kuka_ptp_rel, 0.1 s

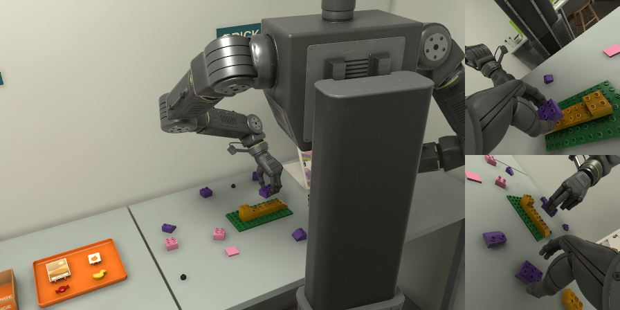R joints -10 43 -58 116 -14 -43 44, 250 -97 47, 1 1 -100, 84 54 1, 54, tips 13 6 104, 20 73 105, 5 72 105, -8 34 55, -18 33 50. L joints 53 23 -94 78 98 -69 -103, 353 40 85, 1 -1 -100, 87 48 0, 26, tips 12 -18 104, 20 -57 105, 6 -57 105, -8 -34 48, -18 -34 43. Torso joints 912. Base. Camera -761 405 817, 86 -20 -46, -24 -97 -3

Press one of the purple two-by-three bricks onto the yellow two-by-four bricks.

R: PTP_REL {A1 0.00, A2 0.06, A3 0.01, A4 0.12, A5 0.05, A6 -0.07, A7 -0.01}
R: GRIP(54.7)
L: PTP_REL {A1 1.21, A2 -0.83, A3 -2.94, A4 -1.14, A5 1.33, A6 0.22, A7 -3.03}
L: GRIP(10.8)
L: SET_ring({ring_x -0.4, ring_y -0.9, ring_z -1.2})
